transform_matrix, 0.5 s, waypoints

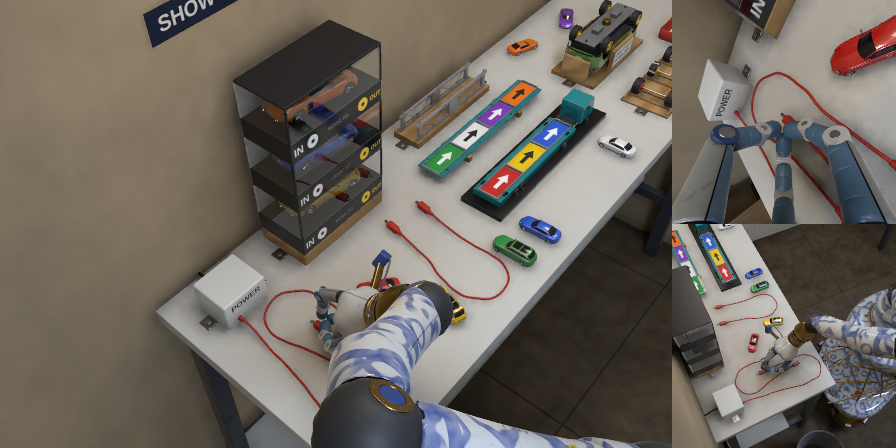R 559 82 39, 68 19 -71, -69 -18 -71, 3, tips 0 -12 143, 7 4 141, -7 3 141. Base. Camera -7 395 955, 58 -35 -73, -57 -82 -6
matrix: 0.261 -0.685 0.680 0.559 -0.965 -0.180 0.189 0.082 -0.007 -0.705 -0.709 0.039; gripper: 0.003; thumb: 0.000 -0.012 0.143; index: 0.007 0.004 0.141; middle: -0.007 0.003 0.141
base: 0.000 0.000 0.000

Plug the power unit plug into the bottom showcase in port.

matrix: 0.260 -0.684 0.681 0.568 -0.966 -0.180 0.188 0.084 -0.006 -0.707 -0.708 0.019; gripper: 0.019; thumb: 0.000 -0.015 0.146; index: 0.014 0.008 0.146; middle: -0.014 0.008 0.146
